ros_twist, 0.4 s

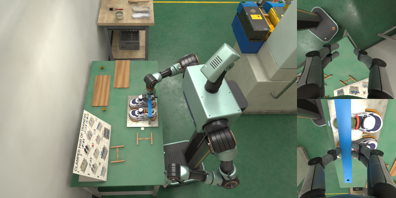R 283 -310 1046, 0 0 -100, 98 -18 0, 23, tips 0 -21 145, 12 19 146, -12 19 146. L 284 282 1032, 0 0 -100, 74 68 0, 36, tips 0 27 146, 12 -26 147, -12 -26 146. Base. Camera 479 488 2323, -12 -53 -84, -98 20 2

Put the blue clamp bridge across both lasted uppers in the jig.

right_twist: {linear: {x: -0.002, y: -0.002, z: -0.041}, angular: {x: 0.01, y: -0.03, z: 0.00}}
right_gripper: {position: 0.008}
right_thumb: {thumb_x: 0.000, thumb_y: 0.000, thumb_z: 0.000}
right_index: {index_x: 0.000, index_y: 0.000, index_z: 0.000}
right_middle: {middle_x: 0.000, middle_y: 0.000, middle_z: 0.000}
left_twist: {linear: {x: 0.000, y: 0.000, z: 0.000}, angular: {x: 0.00, y: 0.00, z: 0.00}}
left_gripper: {position: 0.036}
left_thumb: {thumb_x: 0.000, thumb_y: 0.000, thumb_z: 0.000}
left_index: {index_x: 0.000, index_y: 0.000, index_z: 0.000}
left_middle: {middle_x: 0.000, middle_y: 0.000, middle_z: 0.000}
cmd_vel: {linear: {x: 0.000, y: 0.000}, angular: {z: 0.000}}
